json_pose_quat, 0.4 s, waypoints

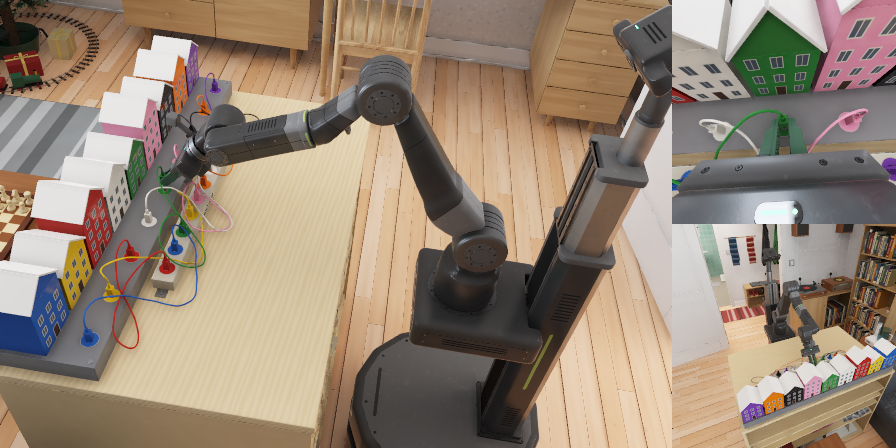R 782 -24 947, 64 1 -76, 1 -100 0, 12. Base. Camera 299 1066 1962, 6 -71 -70, -99 -15 7
{"arm": {"position": [0.782, -0.024, 0.947], "rotation": [0.003, -0.939, -0.006, -0.343], "gripper": 0.012}, "base": [0.000, 0.000, 0.000]}

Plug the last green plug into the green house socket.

{"arm": {"position": [0.782, -0.025, 0.937], "gripper": 0.000}}
